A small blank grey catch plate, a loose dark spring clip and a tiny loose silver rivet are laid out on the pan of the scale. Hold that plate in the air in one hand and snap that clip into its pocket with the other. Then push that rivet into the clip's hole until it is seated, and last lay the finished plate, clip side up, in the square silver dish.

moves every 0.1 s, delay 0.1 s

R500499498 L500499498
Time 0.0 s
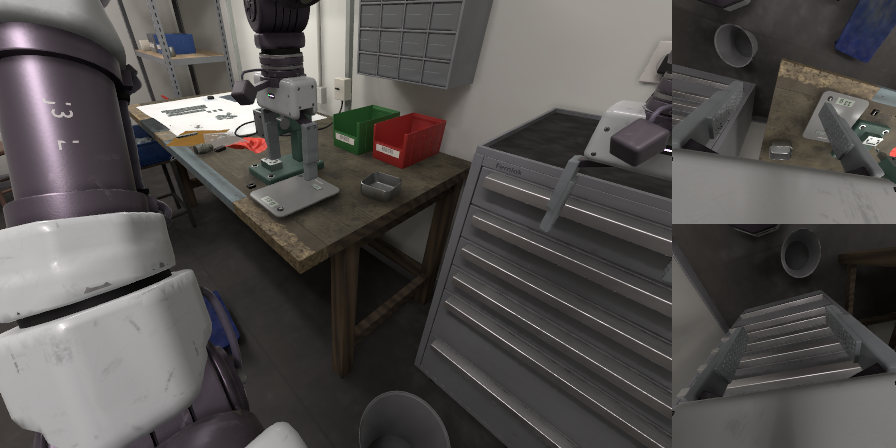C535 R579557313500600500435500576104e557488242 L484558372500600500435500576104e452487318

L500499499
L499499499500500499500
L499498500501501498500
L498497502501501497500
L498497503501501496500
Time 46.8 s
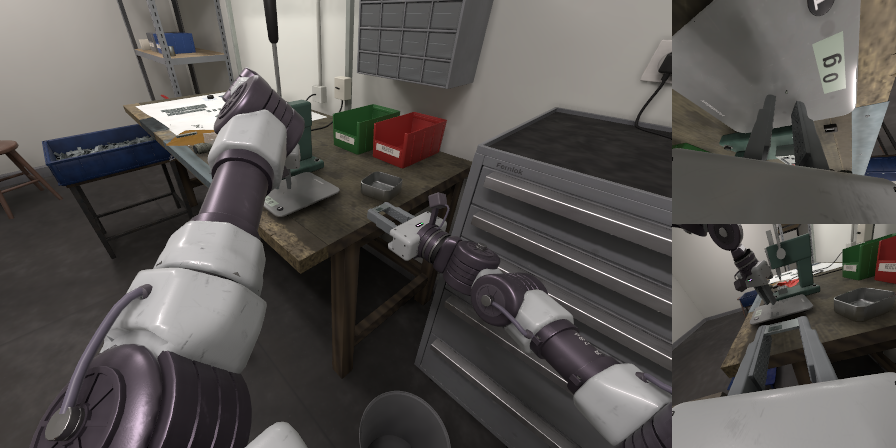C535 R524589387440500580580500560036e580582266 L466606438499596530400500497022e476533354

hold
L500503498500499500490
L500507498
L500509498
L500507497
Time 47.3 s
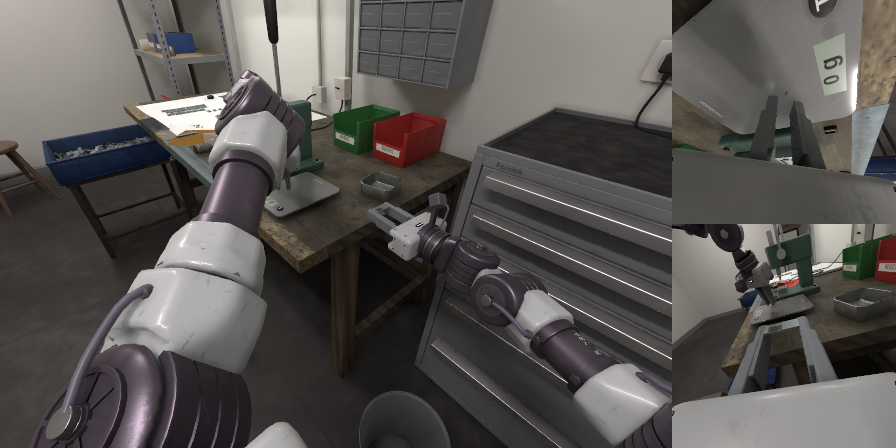C535 R524589387440500580580500560036e580582266 L466608438499596529400500496012e477534355

L501504497
hold
L500500498
hold
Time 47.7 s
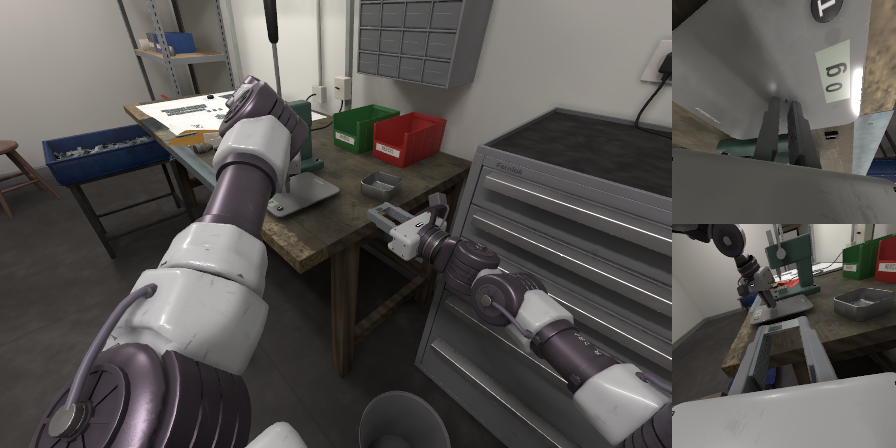C535 R524589387440500580580500560036e580582266 L466610438499596529400500496012e477535355

hold
hold
L500499497500500500488
hold
hold
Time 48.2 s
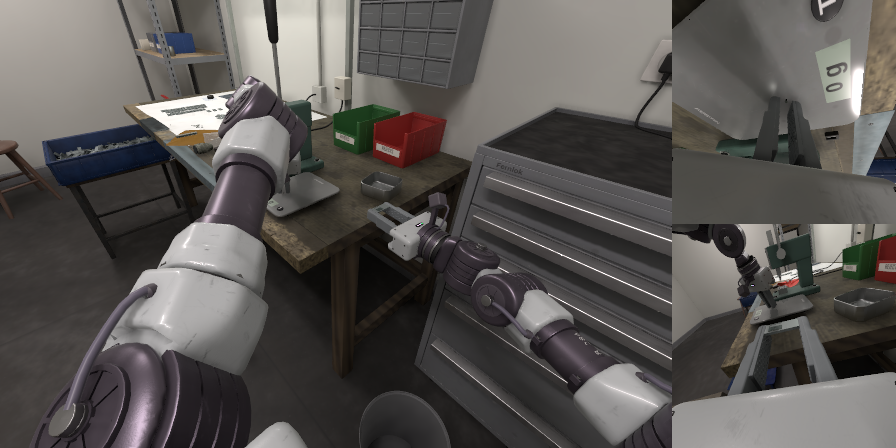C535 R524589387440500580580500560036e580582266 L466610438499596529400500496012e477535355

hold
hold
hold
hold
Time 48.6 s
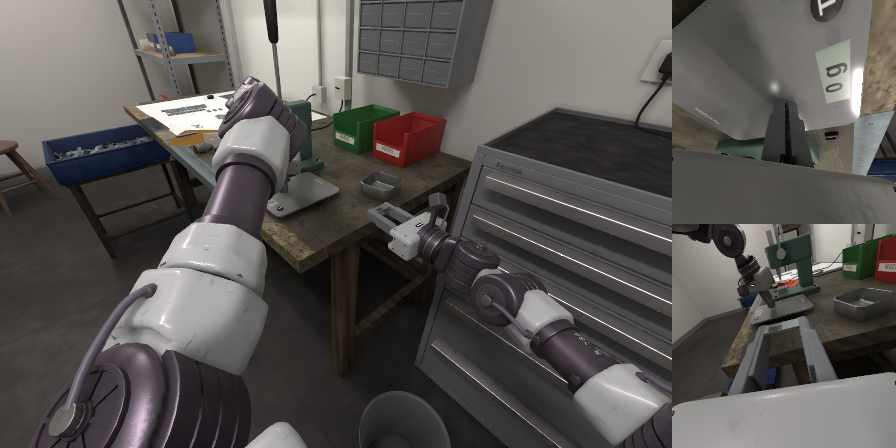C535 R524589387440500580580500560036e580582266 L466610438499596529400500496002e477535355

hold
hold
hold
L500495497
L501491497
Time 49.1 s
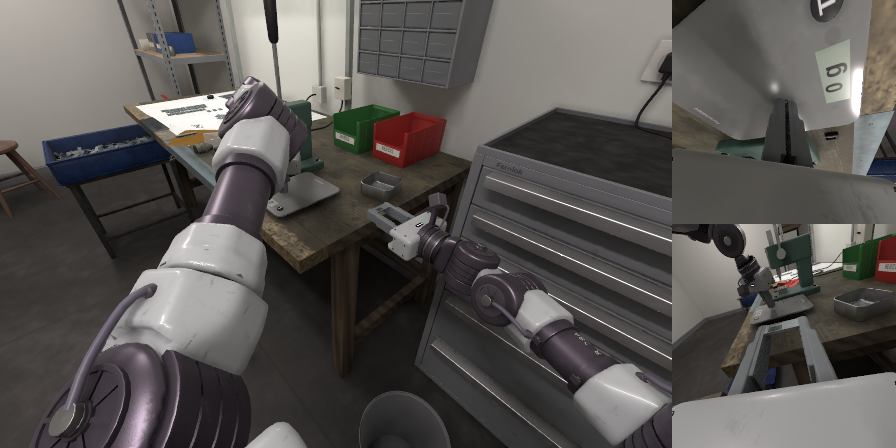C536 R524589387440500580580500560036e580582266 L466610438499596529400500496002e477535355

L505487493500496500500
L509483488500490500500
L519478479500479500500e540474486
L526473471500470500500
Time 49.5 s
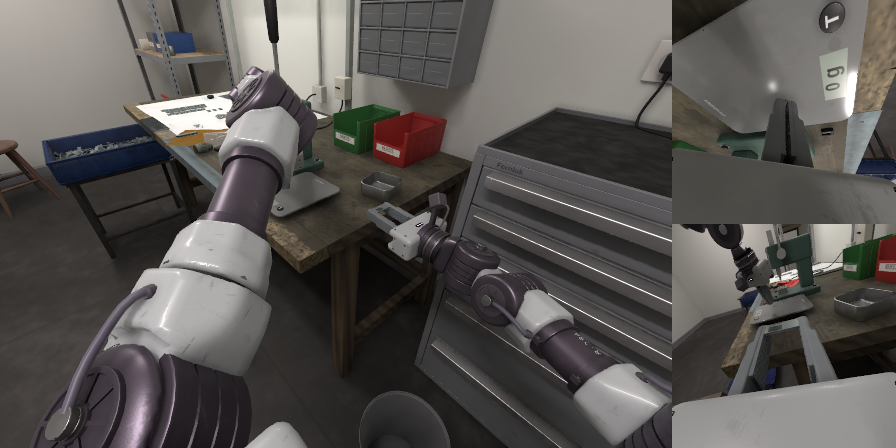C536 R524589386440500580580500560036e581582266 L470604434495596529402501481002e486528351

L532471465500465500500
R500499498 L532473464500463501500
L532476464499463501500
L533478463499462500500
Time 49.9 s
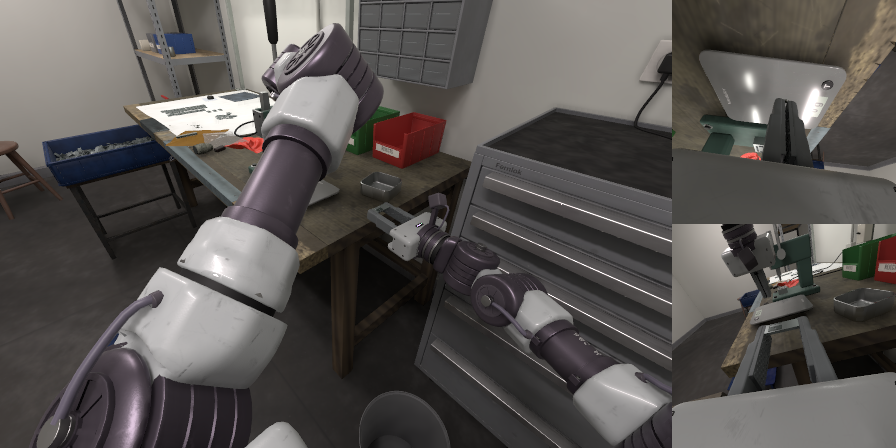C535 R524589387440500580580500560036e580582266 L481594423483595525419500442002e501519343

L533480463500462500500
L534483463500463500500
L534485463499464500500
L534487463499464500500
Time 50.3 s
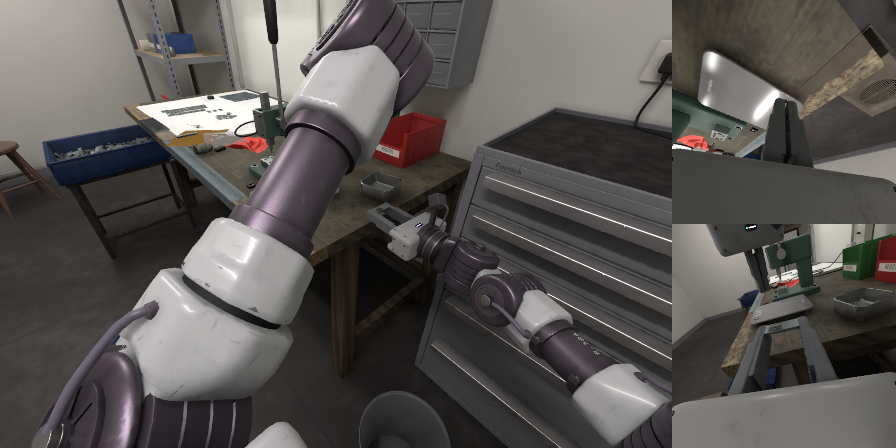C535 R524589387440500580580500560036e580582266 L496586406472595511465500406002e512509331

L534490463500463500500
L535493463500463500500
L536496463500463499500
L536498463500463499500
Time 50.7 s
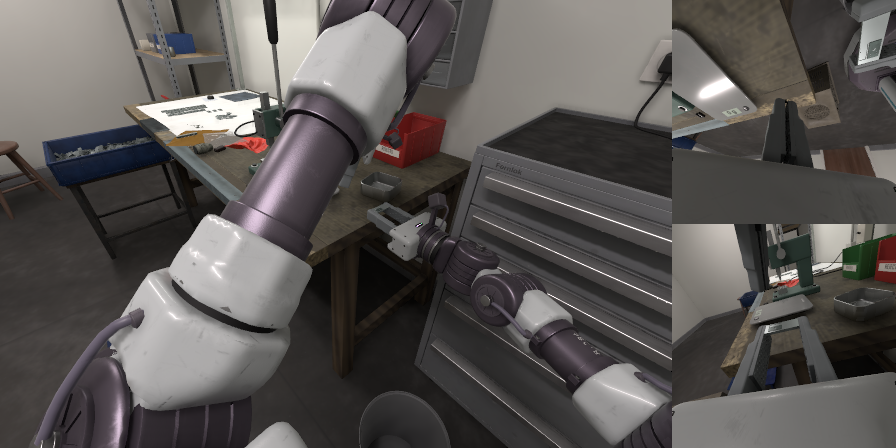C535 R524589387440500580580500560036e580582266 L510584392471596496515500401002e512504326

L533499465500465500500
L530500469499469500500
L523500477500477500500
L515500485500485499500
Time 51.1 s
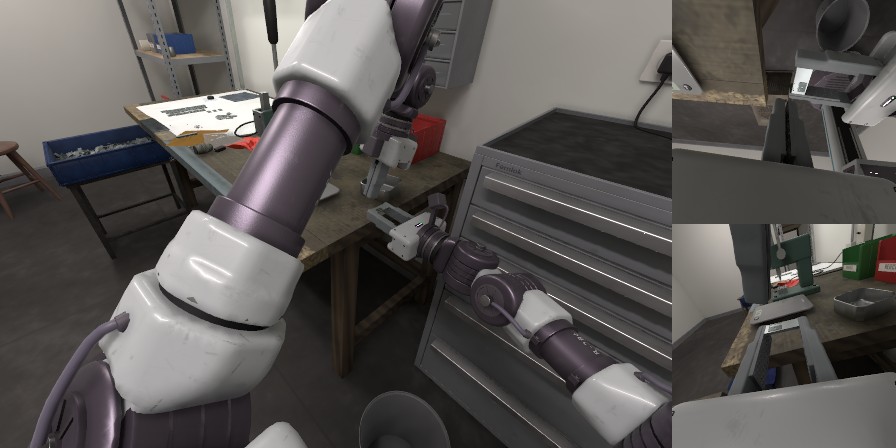C535 R524589387440500580580500560036e580582266 L521584381475595484552500415002e511501325

L506500492500493499500
hold
hold
hold
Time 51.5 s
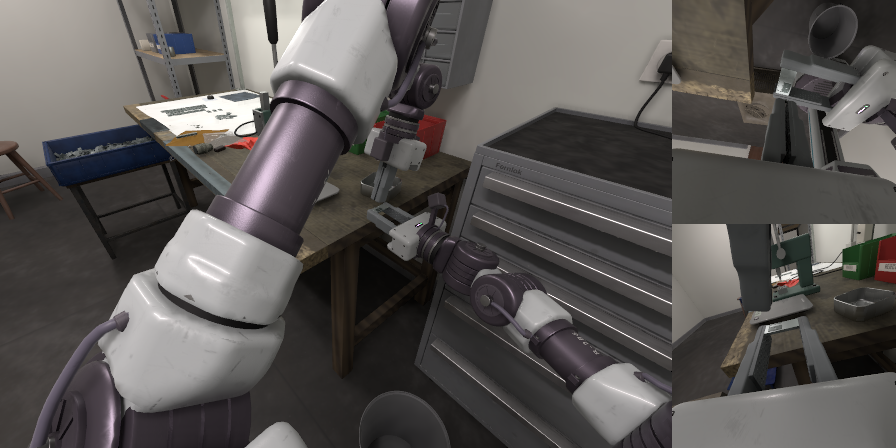C535 R524589387440500580580500560036e580582266 L524584378477596482560500420002e510501325

hold
hold
L500499499
L500499500
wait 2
L500499498
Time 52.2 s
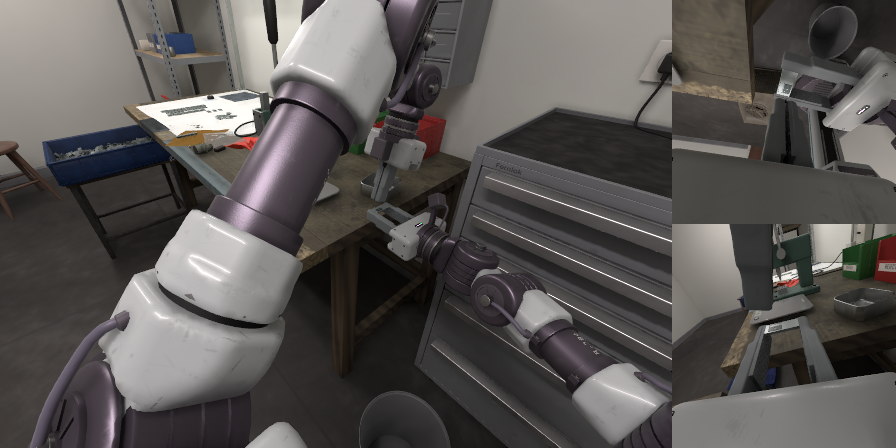C535 R524589387440500580580500560036e580582266 L524584379477596482560500420002e510502326

hold
L500500498
L500504498
L499508498
L499510498500500501500
L499509498
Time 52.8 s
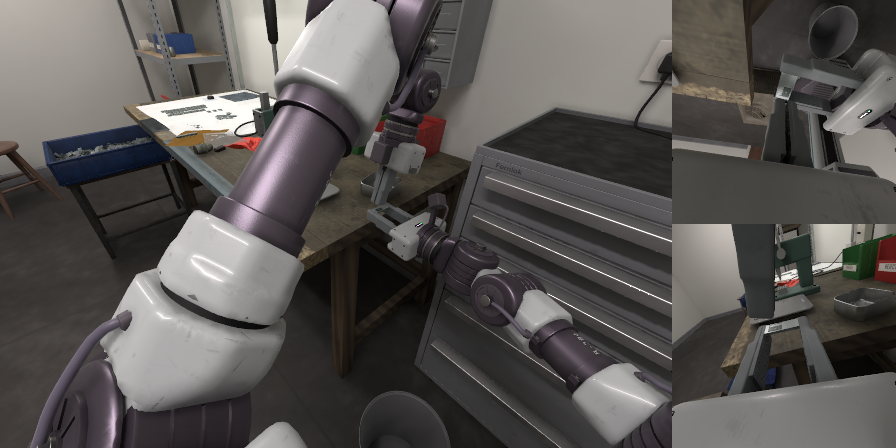C535 R524589387440500580580500560036e580582266 L524586379477596482560500420002e511502326

L500507498
L500504498
L500502498
L500501499
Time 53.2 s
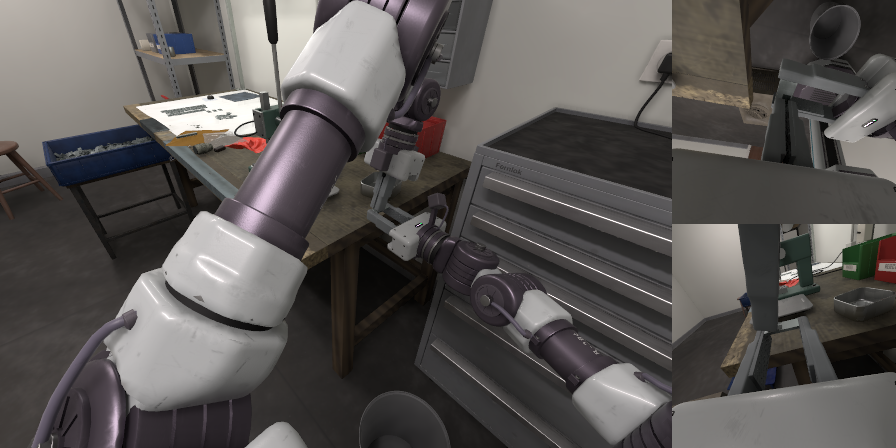C535 R524589387440500580580500560036e580582266 L524589378476595482560500420002e513504326

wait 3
L499500498
hold
hold
Le501507506
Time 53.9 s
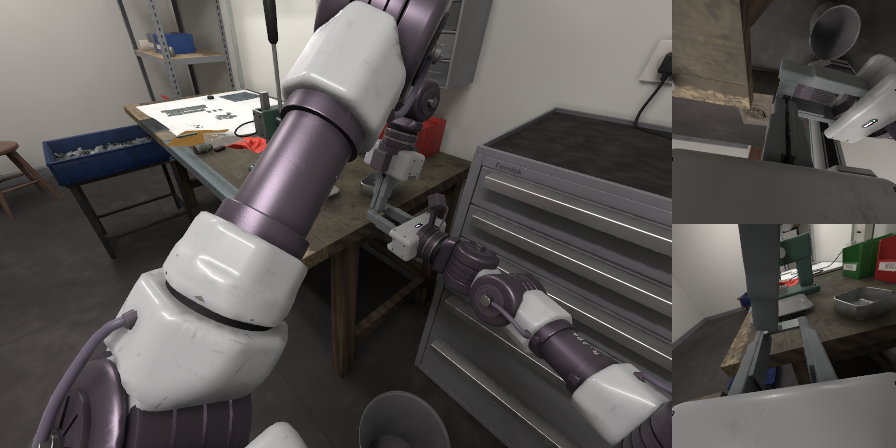C535 R524589387440500580580500560036e580582266 L524589379476595482560500420002e513504326

hold
hold
hold
hold
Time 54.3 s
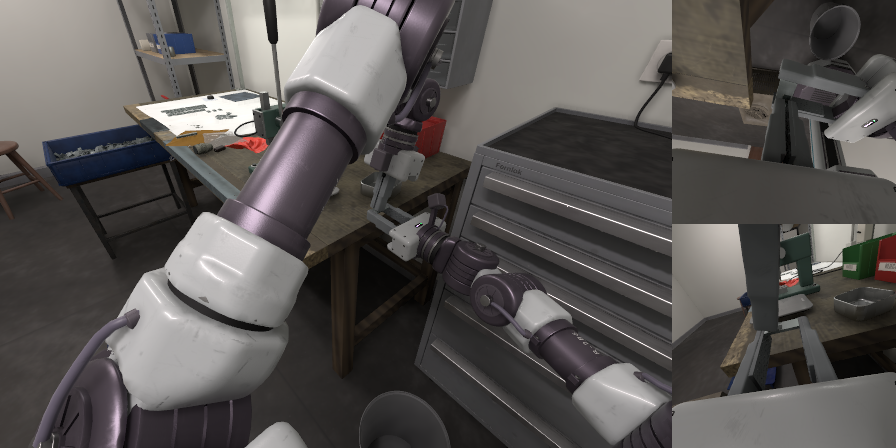C535 R524589387440500580580500560036e580582266 L524589379476595482560500420002e513505326

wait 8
L499500499
hold
L498500498
hold
hold
hold
L500500498
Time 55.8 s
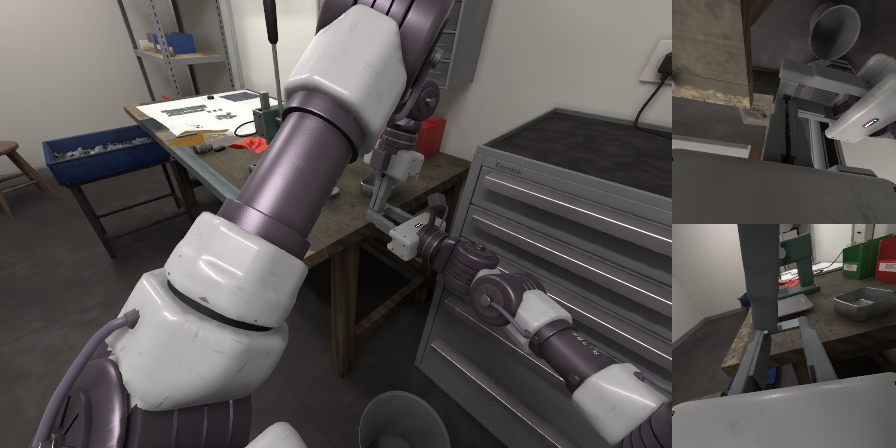C535 R524589387440500580580500560036e580582266 L523589379476595482560500420002e513505326

hold
hold
L500499498
hold
hold
L500499499
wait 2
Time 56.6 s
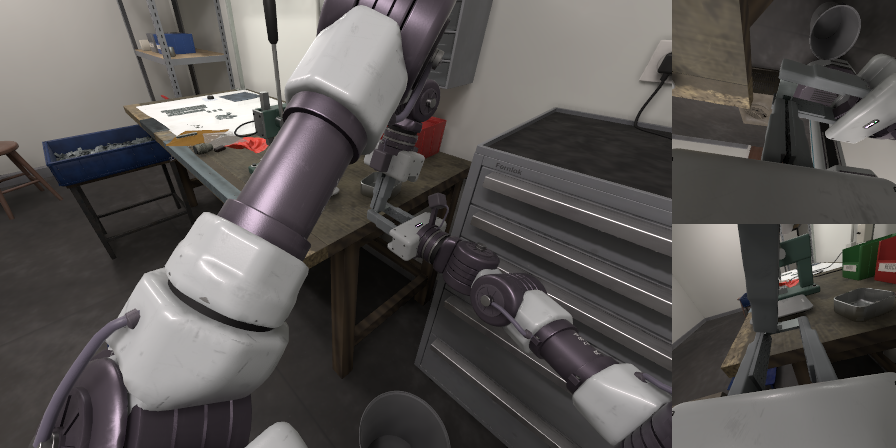C535 R524589387440500580580500560036e580582266 L524589378476595482560500420002e513505327

L500499499
hold
L499499499
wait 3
L500499499500500500510
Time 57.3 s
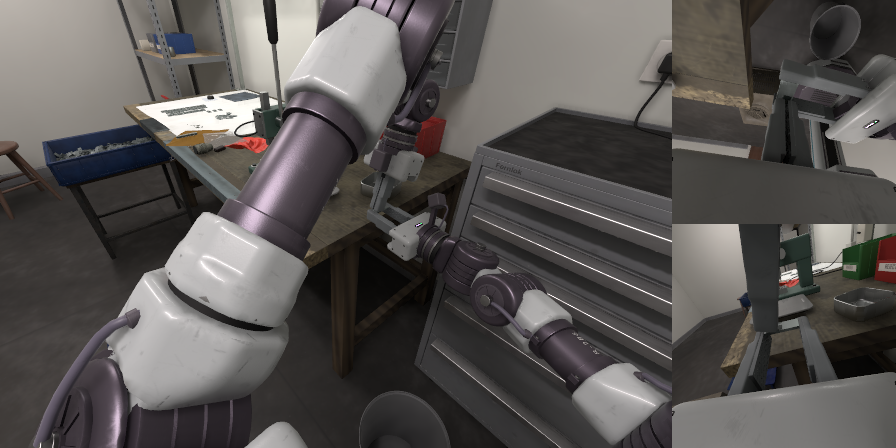C535 R524589387440500580580500560036e580582266 L524589379476595482560500420002e513505327

L500499499500500500506
hold
hold
L500497498
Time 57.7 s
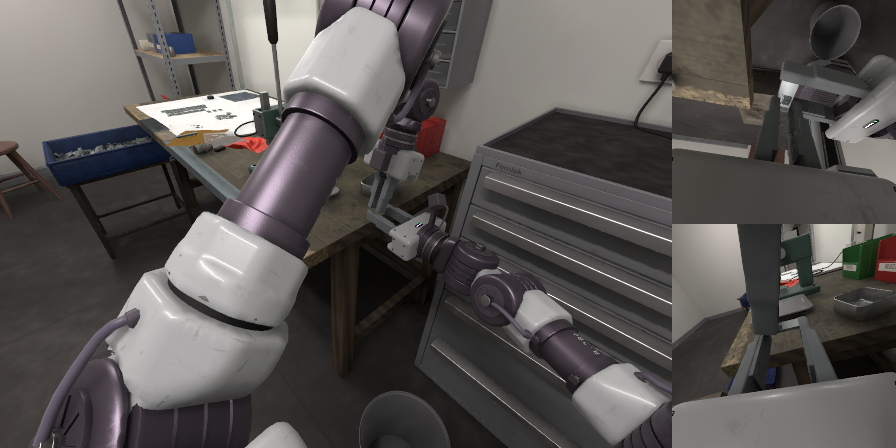C535 R524589387440500580580500560036e580582266 L524589379476595482560500420012e513505327

L500494498
L499493499
L497495500
L495497502
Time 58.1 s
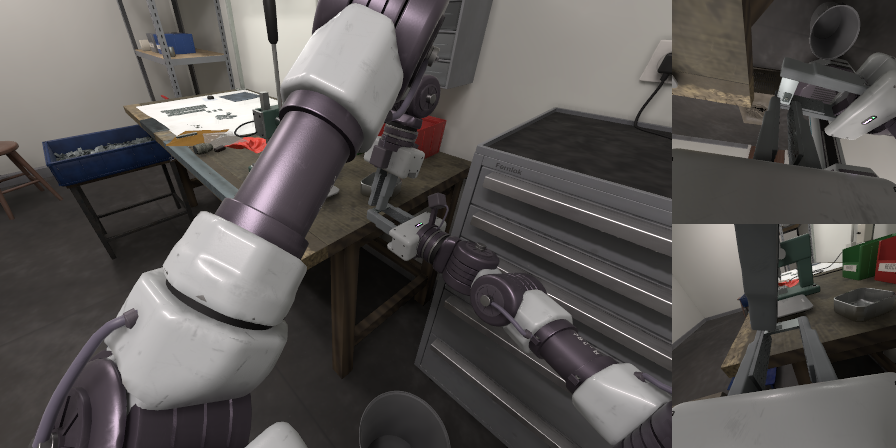C535 R524589387440500580580500560036e580582266 L523588379476595482560500420012e512504327

L494499504
L495501503
L498502501
L500502499
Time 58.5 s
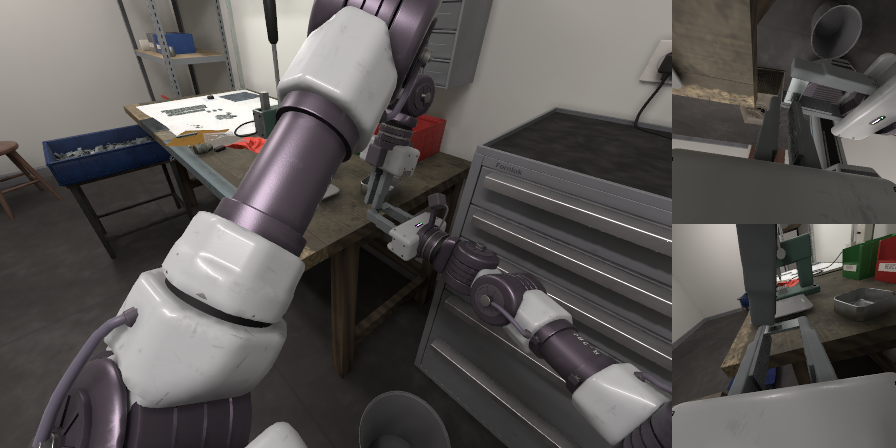C535 R524589387440500580580500560036e580582266 L522588381476595482560500420012e511505328

L500503498
L499503498
L499502498
hold
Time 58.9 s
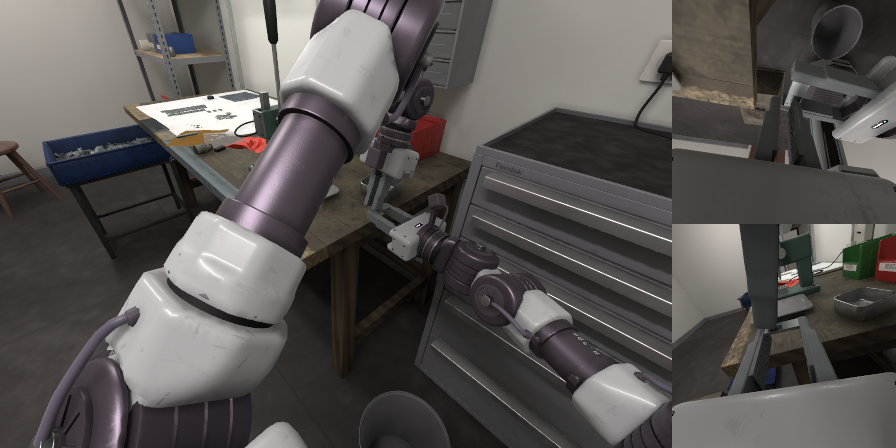C535 R524589387440500580580500560036e580582266 L522589381476595482560500420012e511505328

L500501498
hold
hold
hold
L499497499500500500513
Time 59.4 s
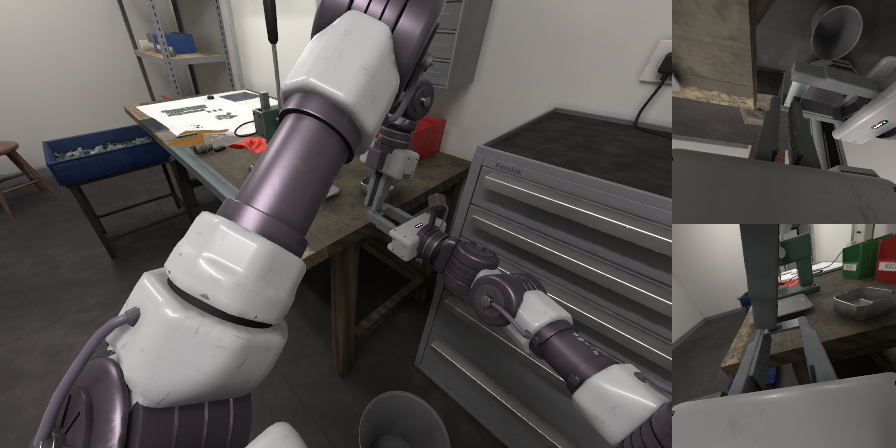C535 R524589387440500580580500560036e580582266 L522589381476595482560500420012e512505328

L500494499501500499500
L501493499503500496500
L504494498507500491500
L508497499513500483500e509484477
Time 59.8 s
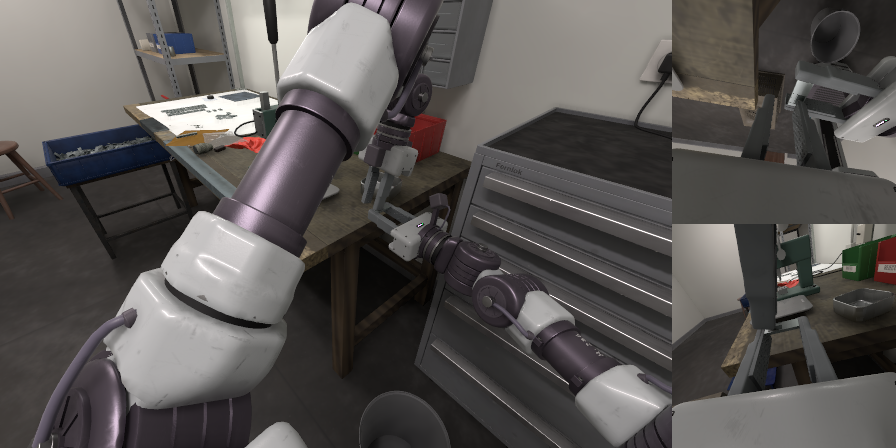C535 R524589387440500580580500560036e580582266 L522588381482597486560500420025e511502325

L511498502518500476500e515484471
L514497504522500471500e512483469
L514495505523500470500
L511494505522500472500
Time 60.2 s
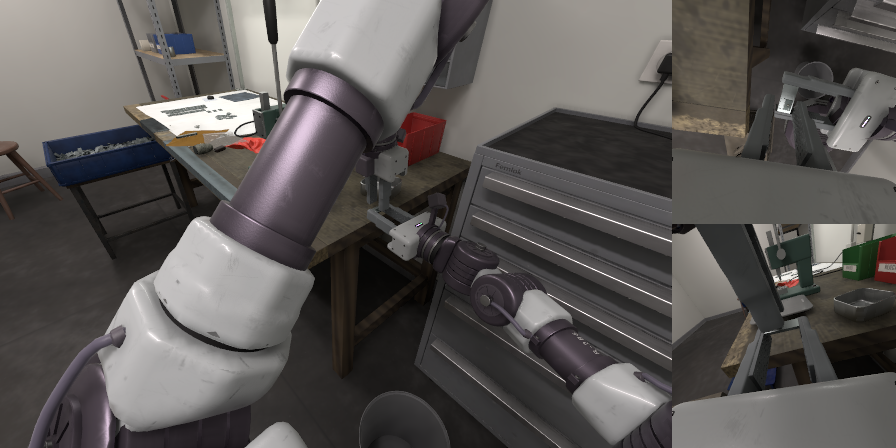C535 R524589387440500580580500560036e580582266 L527587383518597513560500420025e515495313

L509495504520500475500
L507496503515500481500
L505498501509500488500
L503501500504500494500
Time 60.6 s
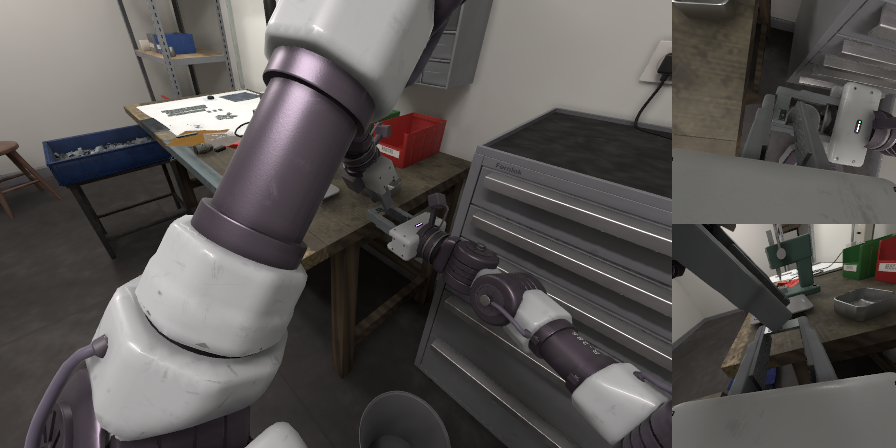C535 R524589387440500580580500560036e580582266 L530586384543584533560500420025e512491311

L501506499
L501507499
L500505499
L500502499
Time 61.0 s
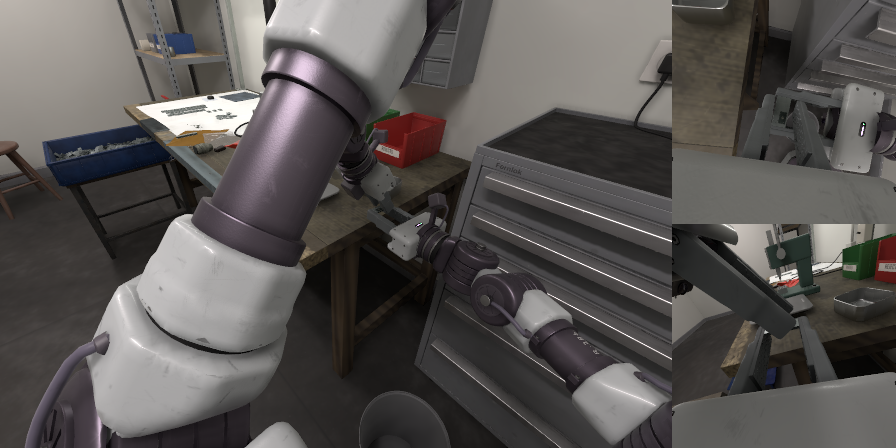C535 R524589387440500580580500560036e580582266 L531589384545583534560500420025e512492312

hold
hold
hold
L500499499501500500475
hold
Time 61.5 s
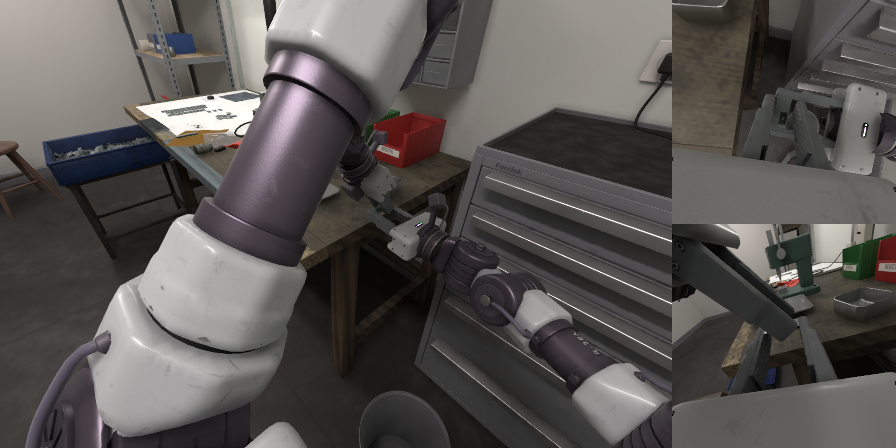C535 R524589387440500580580500560036e580582266 L531589384545583534560500420022e512492313

hold
hold
hold
hold
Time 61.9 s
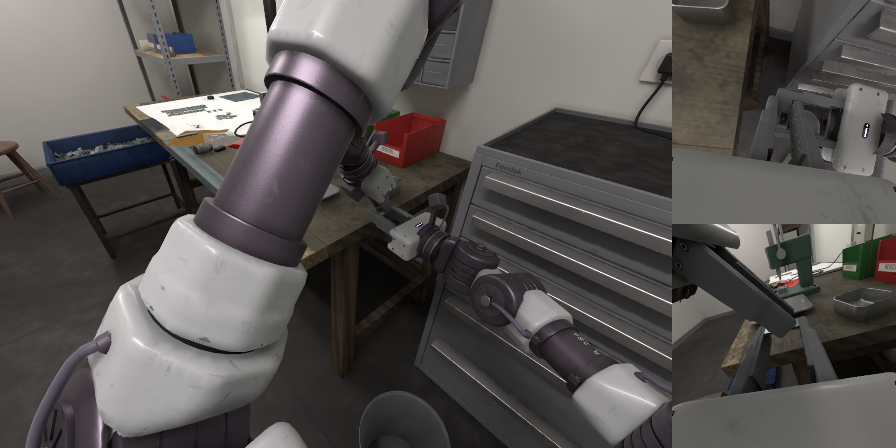C535 R524589387440500580580500560036e580582266 L531589385545583534560500420017e512492313

L500498498
hold
hold
hold
R500499499500500500516
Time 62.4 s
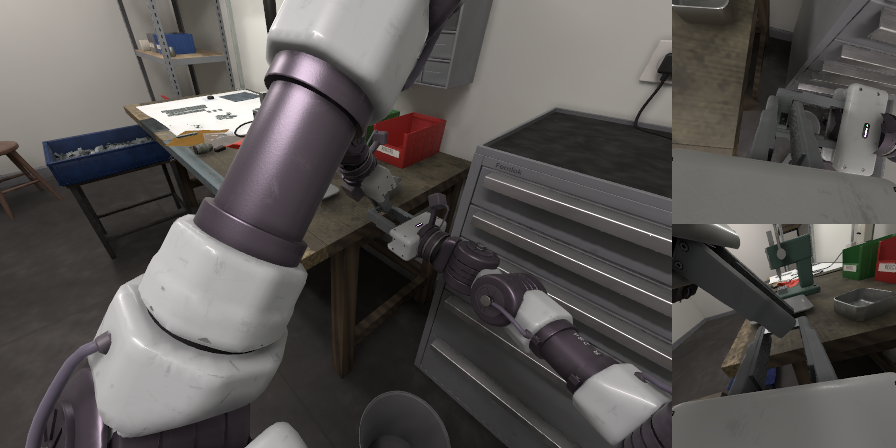C535 R524589387440500580580500560036e580582266 L531589385545583534560501420016e512492312

hold
hold
hold
hold
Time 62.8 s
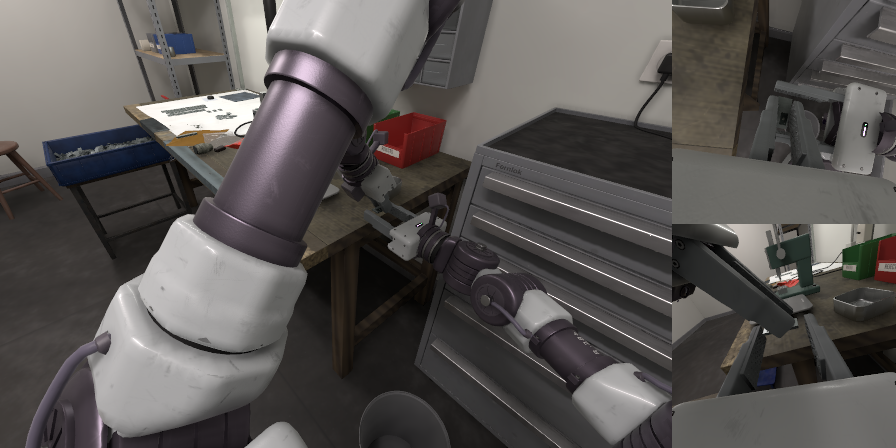C535 R524589387440500580580500560052e580582266 L531589384545583534560500420016e512492312

hold
L499497499
L499494499
L500490501500499500500
L501487507500498500500
L503488521500496500500
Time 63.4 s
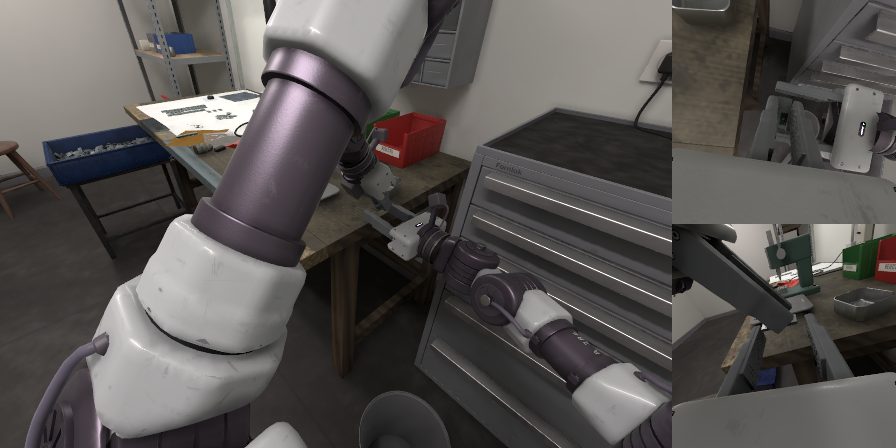C535 R524589387440500580580500560052e580582266 L531586385545583534561500421016e512491311

L505491540500493500500e496511520
L507497554500490500500e496518529
L507502559501489500500
L507506559501489500500e501533536
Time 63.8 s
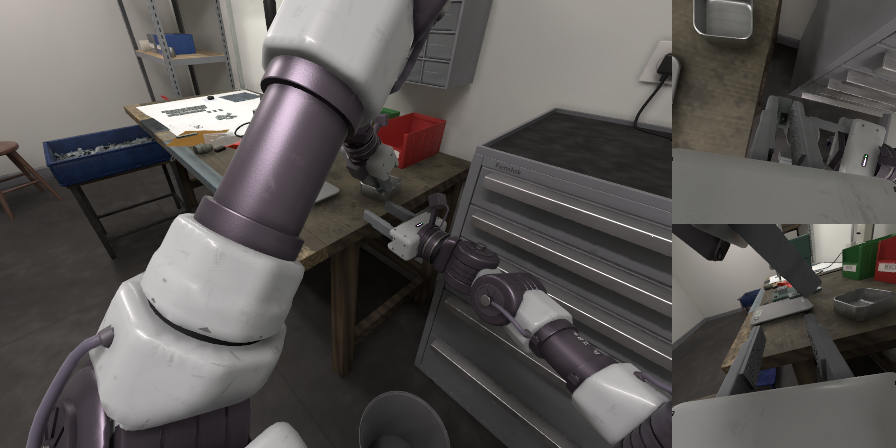C535 R524589387440500580580500560052e580582266 L533584402540583538569500427016e510497321

L507510559501489499500e502541538
L507516558501489499500e501547539
L506521556502489500500e498552540
L506523552502490500500e494556539
